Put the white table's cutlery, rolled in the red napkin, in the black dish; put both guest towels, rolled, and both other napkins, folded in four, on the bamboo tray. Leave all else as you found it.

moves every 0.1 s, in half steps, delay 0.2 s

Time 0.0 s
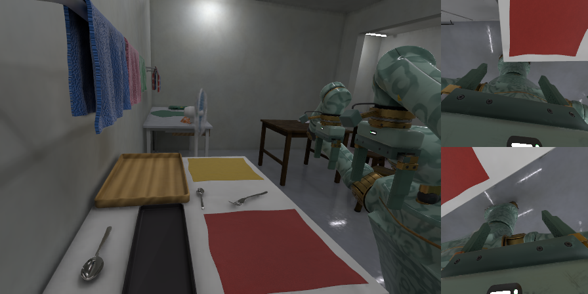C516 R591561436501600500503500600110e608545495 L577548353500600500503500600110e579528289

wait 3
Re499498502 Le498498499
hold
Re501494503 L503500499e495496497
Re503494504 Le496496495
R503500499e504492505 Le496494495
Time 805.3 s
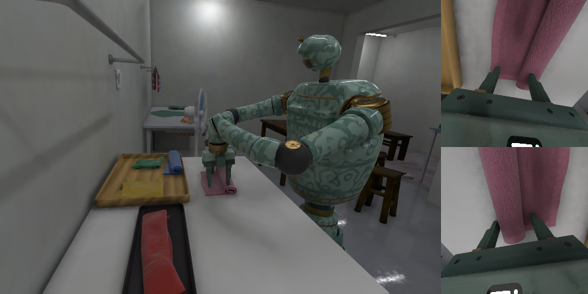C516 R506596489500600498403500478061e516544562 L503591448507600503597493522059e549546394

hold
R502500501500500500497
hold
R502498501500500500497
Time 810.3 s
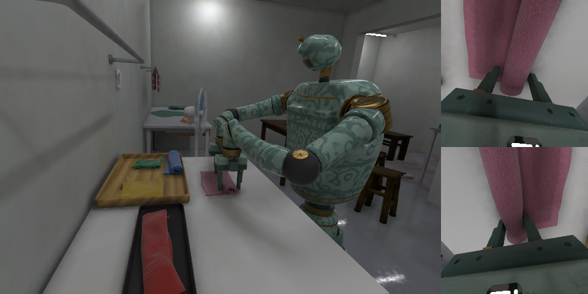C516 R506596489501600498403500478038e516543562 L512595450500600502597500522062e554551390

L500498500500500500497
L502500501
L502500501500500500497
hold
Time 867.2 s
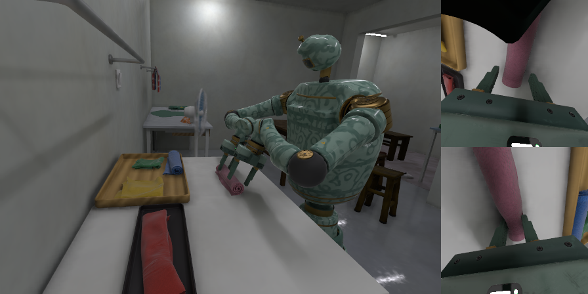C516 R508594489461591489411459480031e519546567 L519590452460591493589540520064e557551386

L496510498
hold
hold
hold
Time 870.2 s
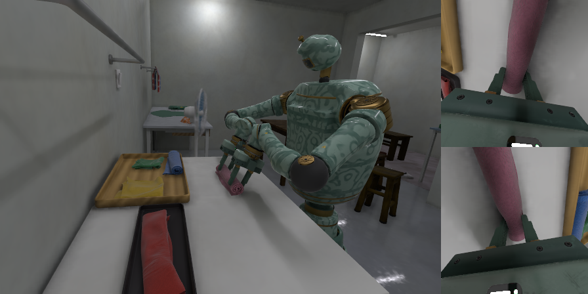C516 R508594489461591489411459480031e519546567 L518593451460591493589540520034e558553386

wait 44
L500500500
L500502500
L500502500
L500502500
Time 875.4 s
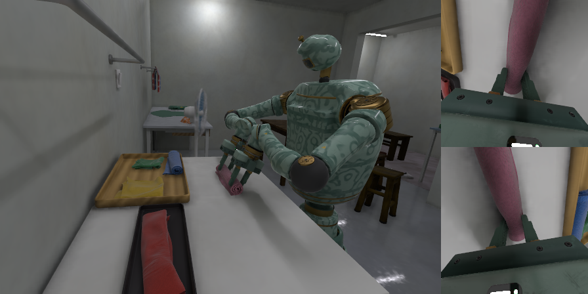C516 R508594489461591489411459480031e519546567 L517594451460591493589540520030e558553386

hold
hold
hold
R500492500 L498492499
R496482500 L496482500
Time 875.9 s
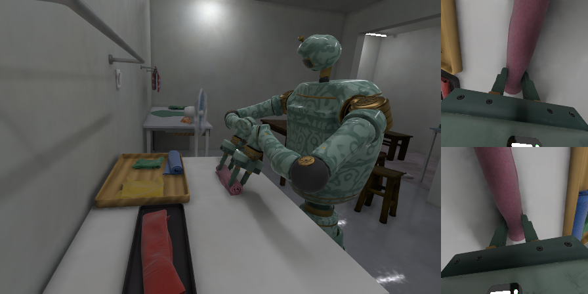C516 R508594489461591489411459480031e519546567 L517594451460591493589540520031e558554386

R492472498 L492472498
R490468497 L489466499e491484500
R486466497 L484466496
R481466497 L481468497
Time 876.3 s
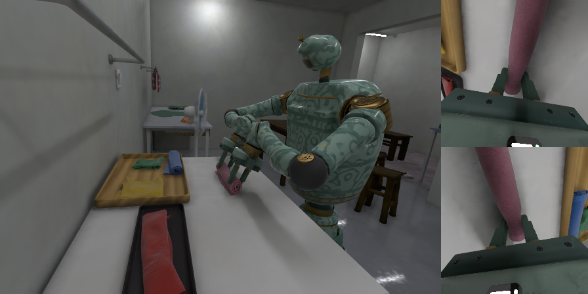C516 R507590489461591489411459480031e518543567 L516589451460591493589540520030e557550386

R480466496 L480466496
R480466496 L480466496
R480468496 L480468496
R480468496e496488495 L480468496
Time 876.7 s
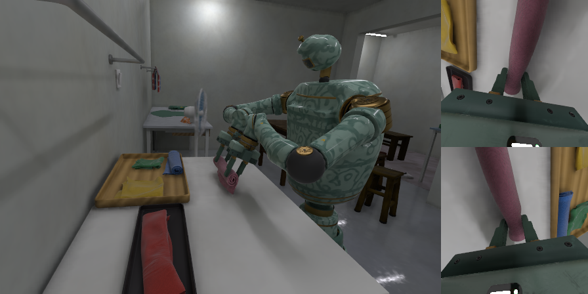C516 R502583488461591489411459480031e516538566 L512582450460591493589540520030e554545386

R484474496 L484474496
R490482497 L490482497
R496490500 L496490498
R500496500 L498496499
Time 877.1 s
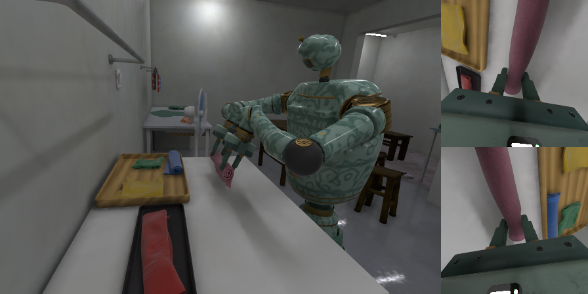C516 R498577487461591489411459480031e515535565 L508576449460592493589540520030e553542386

L500498500
hold
hold
hold
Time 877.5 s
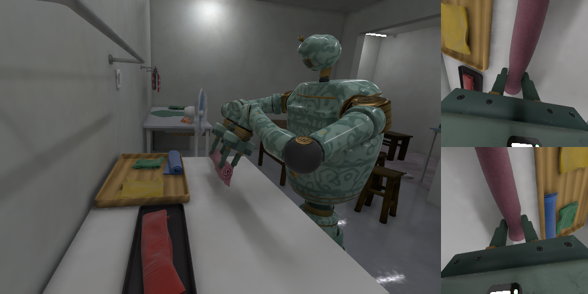C516 R498576487461591489411459480031e515535565 L507576449460591493589540520030e552541386

hold
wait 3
B502500500
B506501500
B512502500
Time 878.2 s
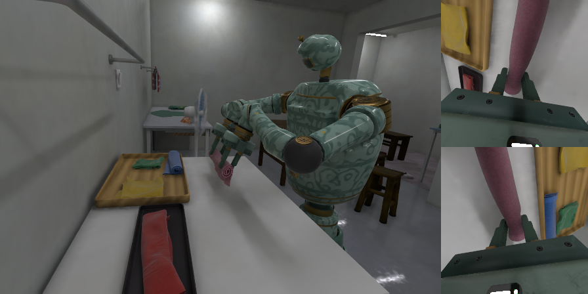C516 R498576487461591489411459480031e515535565 L507576449460591493589540520030e552541386

R498500499 B516503500
B519503500
B519503500
B517503500
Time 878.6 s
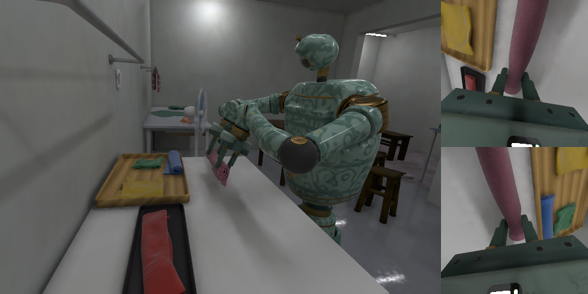C516 R493576485461591489411459480031e509535563 L502576447460591493589540520030e546541384

B513502500
B508501500
hold
hold
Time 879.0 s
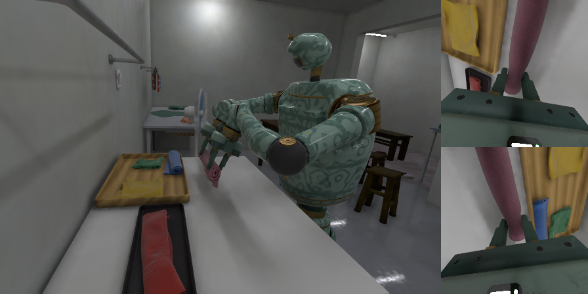C516 R486576482461591489411459480031e503535560 L495576444460592493589540520030e541541381

hold
hold
hold
R492496493499500502500 L492496493499500502500
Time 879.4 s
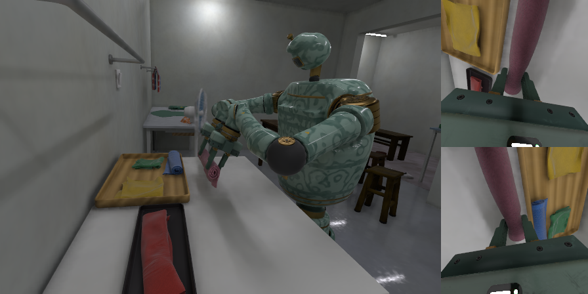C516 R486576482461591489411459480031e503535560 L496575444460591493589540520030e541541381

R484492487500500504500 L484494484500500504500
R474490477499500506500 L472492476499500506500
R466490470499500506500 L464490469498500508500
R462490470498500508500 L463488468498500508500
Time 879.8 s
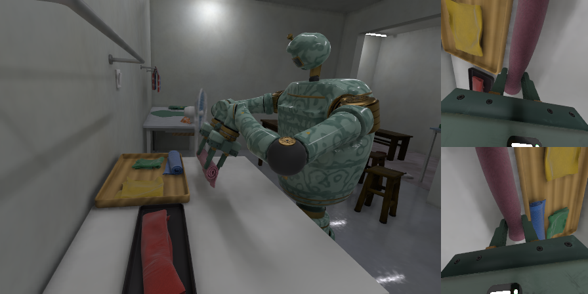C516 R484575480459591489412457480031e503535558 L493575442458591492588542520030e542542380

R459488471497500510500 L460488469498500508500
R459490475497500510500 L457492474499500511500
R456494481499500511500 L455496478499500511500
R451498485499500511500 L452498483497500510500
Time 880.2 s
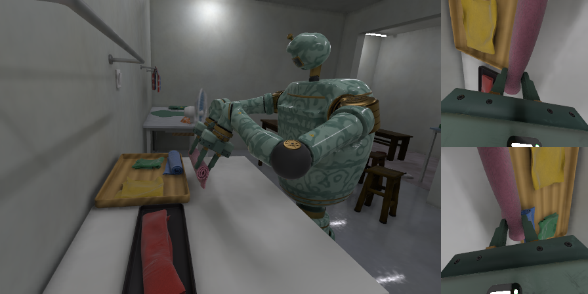C516 R475573474454588488414452481031e502536552 L484573435453588491586548519030e543543378

R449500488497500510500 L449500488496500511500
R448502490496498511500 L448502490498500512500
R450502491498500512500 L451502489498500512500
R455504491499500511500 L456504489499500511500e498514512
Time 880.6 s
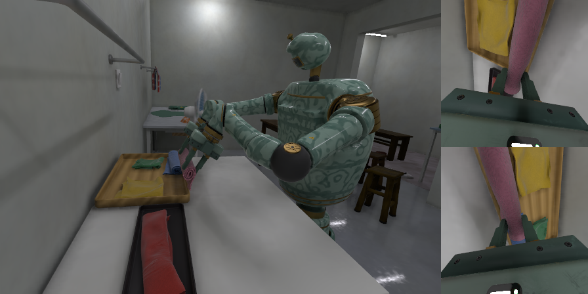C516 R464573470448584486418446481031e502538549 L473573432447584489582554518030e543545380

R459506491497500510500 L459506491499500511500
R465510492498500508500 L464510494498500508500
R472514494499500506500 L471514495499500506500
R480518496499500506500 L480518496499500506500
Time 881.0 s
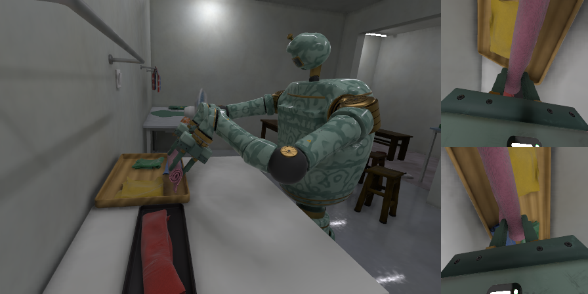C516 R454575468442580485422440482030e502540546 L463574429441580488578560518030e542547383

R488520498 L489520496
R494520499 L494518499
R498518499 L497518501
R502518501501500498500 L504520502501500498500
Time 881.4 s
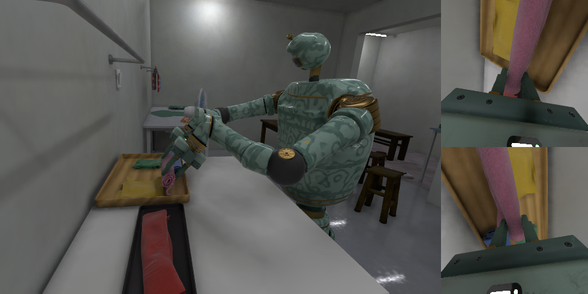C516 R450579467439578485424438483030e503542545 L459578428439578488576563518030e542549384

R506520501500500496500 L508520502501500494500
R510520503501500489500 L511518501503500490500
R513518505503500486500 L512518502503500486500
R514516503503500481500 L514518503503500481500
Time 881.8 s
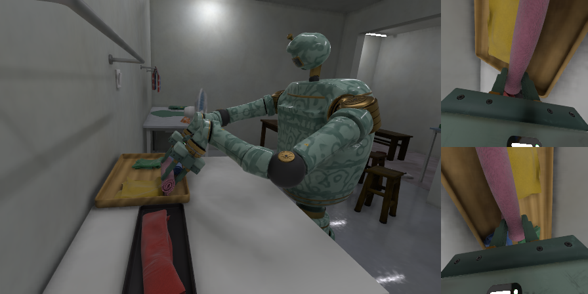C516 R451583467442580485422440482030e503544545 L459583429441580488578560518030e543551384

R514518503505500478500 L514516503505500478500
R512514502505500478500 L512514502504500480500
R511510501502500483500 L511510501504500484500
R506504501502500492500 L506504501503500490500
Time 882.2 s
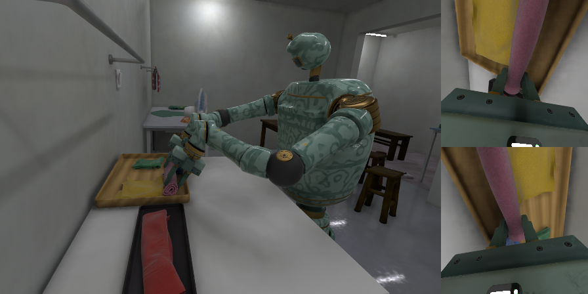C516 R453588468454588488414452480031e503543543 L462587429453588491586548520030e541550386

R504500502502500496500
hold
hold
R502502501500500496500 L503502499500500496500
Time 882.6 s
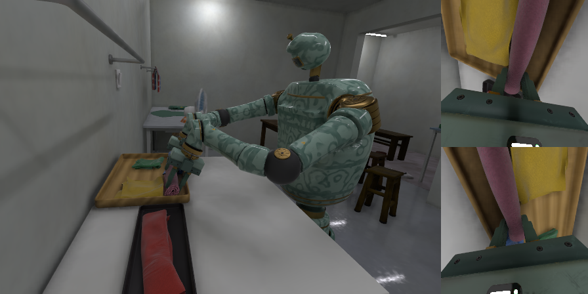C516 R454588468460591489411458480030e503543542 L463588430458591493588542520030e541549387

R504504502502500492500 L504502500500500491500
R506506501503500486500 L506504501503500486500
R506506501503500481500 L506504501503500481500
R508506502504500480500 L508506502504500480500
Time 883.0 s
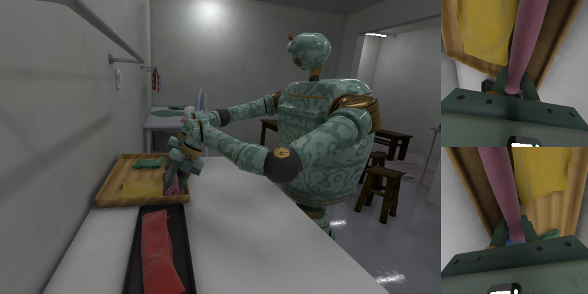C516 R455589468464593490410462479030e502542540 L464589430463592493590538520030e540549388

R508506502504500480500 L508506502504500480500
R506506501504500484500 L506504501505500482500
R504504502504500489500 L504502500502500488500
R504500500501500494500 L504500500501500494500
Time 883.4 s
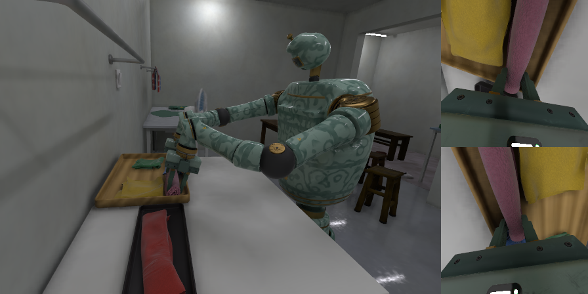C516 R456591468478597493405477478030e502541536 L465590430477597497595523521030e537546392

hold
hold
hold
R499502502502500496500 L502500501500500496500
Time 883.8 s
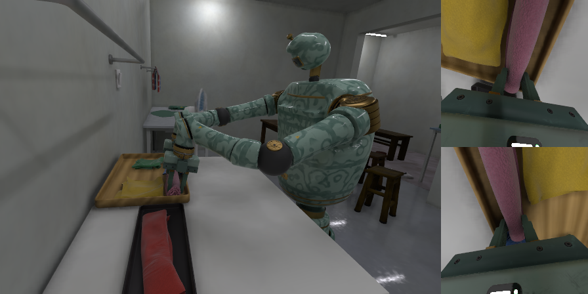C516 R457591468482598494404481478030e502541535 L465590430481598498596519522030e537546392

R499502502501500494500 L504502502501500494500
R500502500503500490500 L504502502501500489500
R502502501502500488500 L505502503503498486500
R500502500502500488500 L505502503503498486500
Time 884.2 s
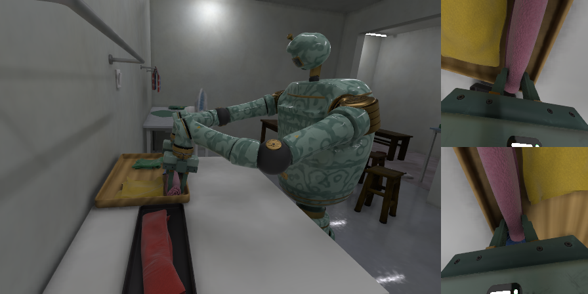C516 R456592468486599495404486478030e502540533 L466591430486599498597514522030e536545394

R499502502502500488500 L505504503503500486500
R502502501503500486500 L505504503504500484500
R502502501503500486500 L506502501504500484500
R502502501504502489500 L506502501501500485500
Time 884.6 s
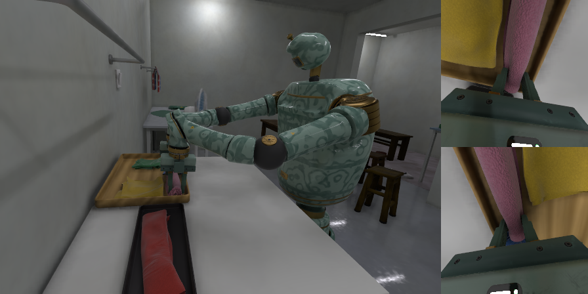C516 R456593469497600497403496477030e502539528 L467592431497600502597502523030e533543398

R502502501504500489500 L506502501503500486500
R502502501503500490500 L506502501502500488500
R502502501502500492500 L504502500502500492500
R502500501 L504502502500500496500
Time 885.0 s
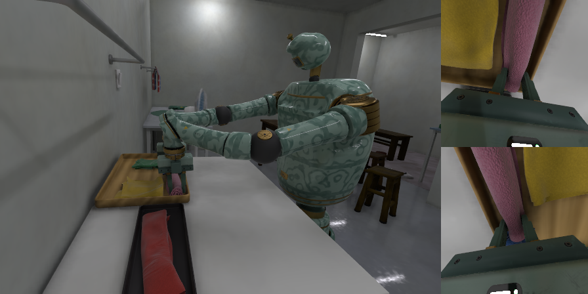C516 R456593468505600500403505478031e503537522 L468592431508600504597492522030e531541403

hold
hold
hold
R500500500500500500515 L501502498500500500515
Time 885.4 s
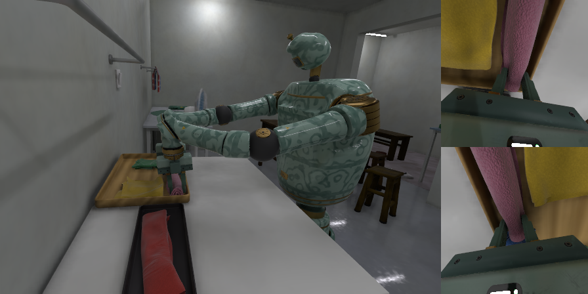C516 R457593469507600500403507478031e504537521 L468592431510599504597490522030e531540404

R499500502
R497500501499500502500 L498502499499500502500
R498498499 L497500501
R498496499498500504500 L497498501500500504500
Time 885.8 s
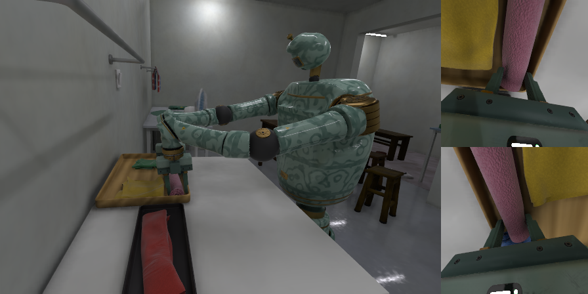C516 R456593469507600500403506477046e503537521 L467592431509600504597490522045e531541404

R496496498500500504500 L496498498
L498498499499500502500
R498498499499500502500 L498498499499500502500
hold
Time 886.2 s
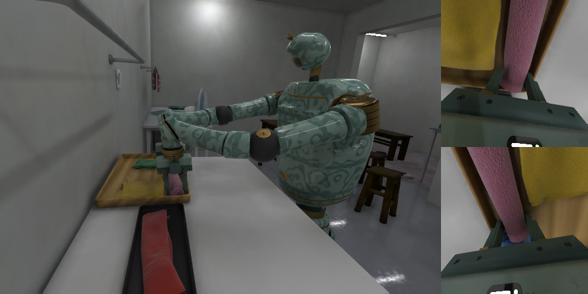C516 R455593468504600500403504477046e503537521 L467592431507600503597492522045e531541404

hold
hold
hold
R500496500499500502511 L500494500499500502511
R498490499500500504500 L498488499500500504500
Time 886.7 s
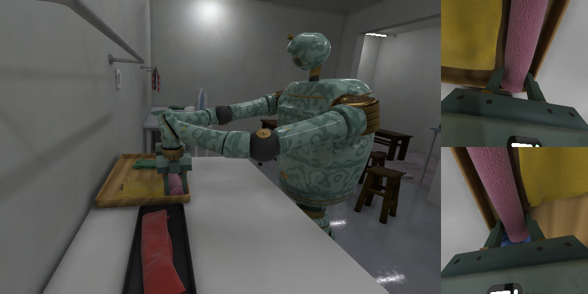C516 R455593468504600499403504477046e503537522 L466592431507600503597493522045e531541403

R498482499499500506500 L496484500499500506500
R497478501498500508500 L496480500498500508500
R497478501498500508500 L497478501497500510500
R500478500498500508500 L500478500499500511500
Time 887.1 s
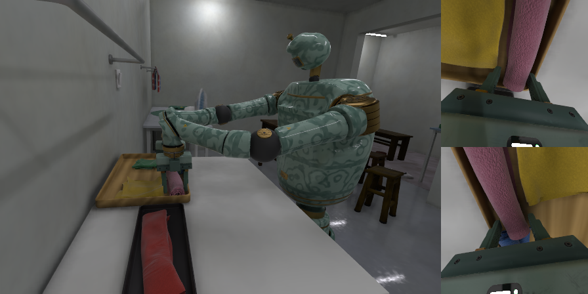C516 R454590468500600498403499478057e502536524 L466589431502600502597497522056e531540401

R504478500498500508500 L503478499499500511500
R506478501499500506500 L506478501497500510500
R508480502499500506500 L508480502498500508500
R511480501498500508500 L508482502498500508500
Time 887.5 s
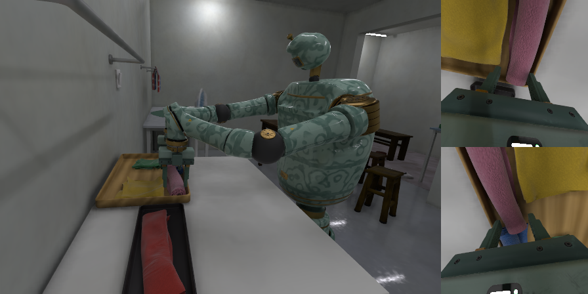C516 R455585468494600497403493478057e502535528 L466584431494600500597506522056e533540397

R511480501498500508500 L508482502498500508500
R511480501499500506500 L508480502500500509500
R510480503499500506500 L508480502500500509500
R510480503499500506500 L508482502498500508500
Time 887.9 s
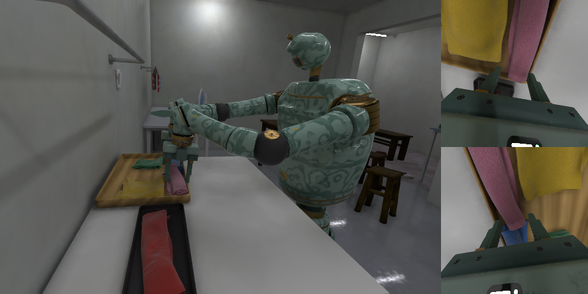C516 R457581469488599495403488478057e501534533 L467580431488599499597512522056e534540393

R510484503499500506500 L506484501497500505500
R506488501 L504488502500500504500
R504494500499500502500 L502494501
L503498499500500500500
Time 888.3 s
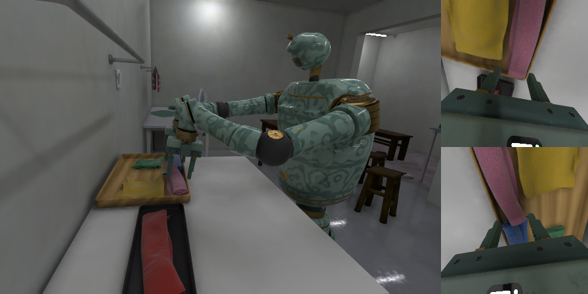C516 R459578469484599495404483478057e500533536 L469577431483598498596517522056e535539390

hold
hold
R509492505499500502524 L510494499499500502524
R517486511500500504500 L520486497
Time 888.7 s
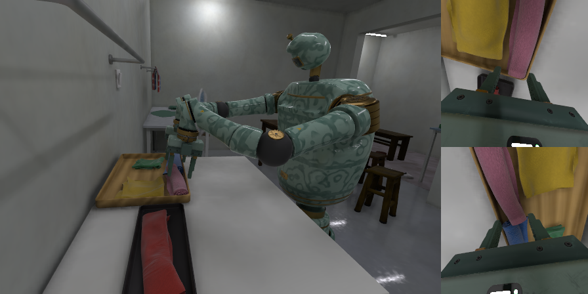C516 R459578469484599494404483478057e500534537 L469577431483598498596517522056e535539390

R528480520499500506500 L531478494499500506500
R537476525499500506500 L538476493498500508500
R538472526499500506500 L542474493499500506500
R538472527499500506500 L543474492499500506500
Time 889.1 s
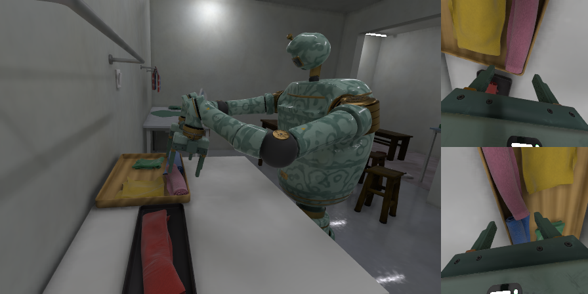C516 R464574473479598493405479478081e500532544 L475573430478598497595522522080e538538384

R539474528499500506500 L543474492499500506500
R541478529499500506500 L545476493499500506500
R540480531499500506500 L548480492499500506500
R539484533499500506500 L548484492497500505500
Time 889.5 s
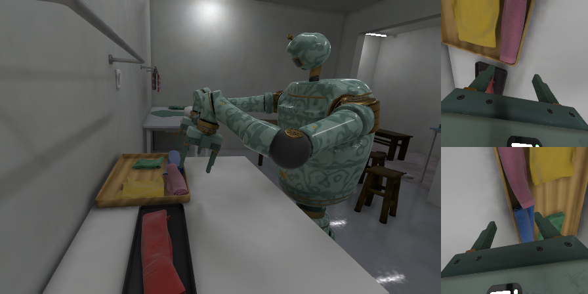C516 R472568479474596492406473479081e501529554 L484568429473596496594527522080e543535376

R539486533499500506500 L549486490497500505500
R541488534500500504500 L549488490500500504500
R541488534500500504500 L549488490500500504500
R541488534499500506500 L549488490497500505500
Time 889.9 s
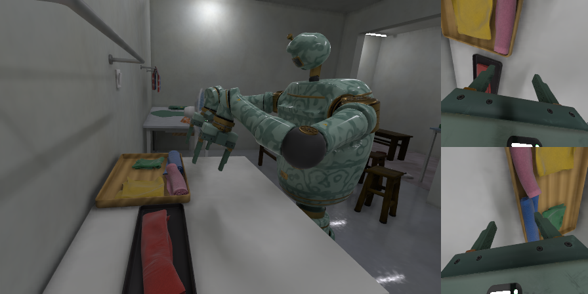C516 R481566487469595491408468479081e503526563 L495565427468595495592532521080e548532369

R540490535499500506500 L550488491497500505500
R538490534500500504500 L548490492500500504500e524494477
R531492526499500502500 L539492492501500503500e521498482
R523494517499500502500 L529494493499500502500
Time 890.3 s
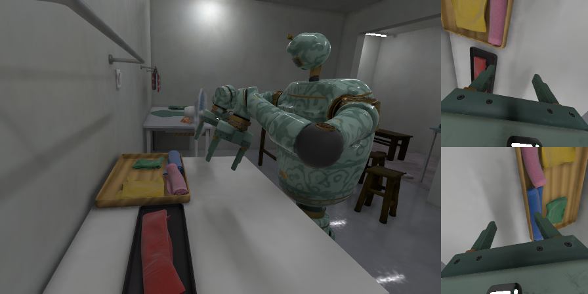C516 R489563494465593490409464479081e506524571 L505563425464593494591536521080e553529363

R512496511
R504498505 L504498500
hold
hold
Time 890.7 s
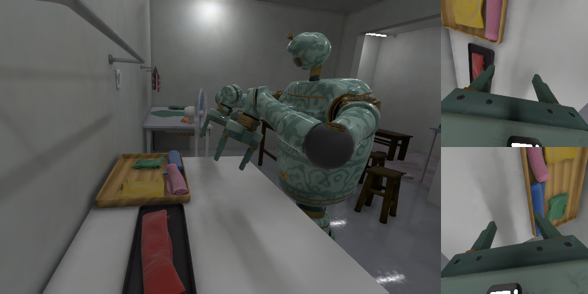C516 R492563497464593490410463479081e507523574 L509562424463593493590537521080e555529362

hold
hold
hold
hold
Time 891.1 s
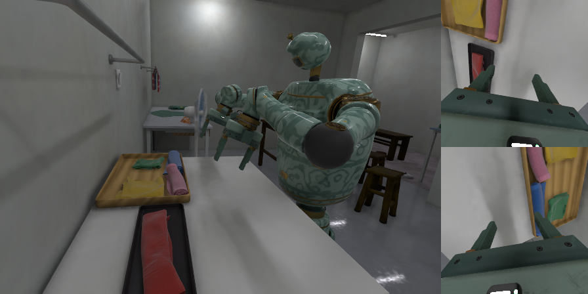C516 R492563497464593490409463479081e507523574 L509562424463593493590537521080e555529362

hold
hold
hold
hold
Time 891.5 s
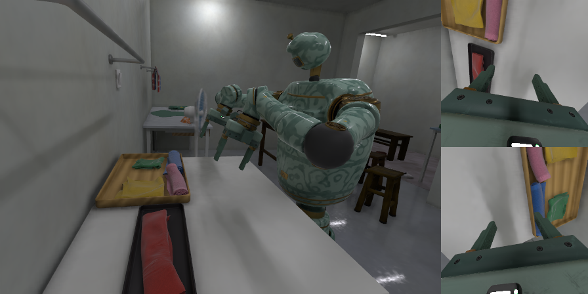C516 R492563497464593490409463479081e507523574 L509562424463593493590537521080e555529362

hold
hold
hold
hold
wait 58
done
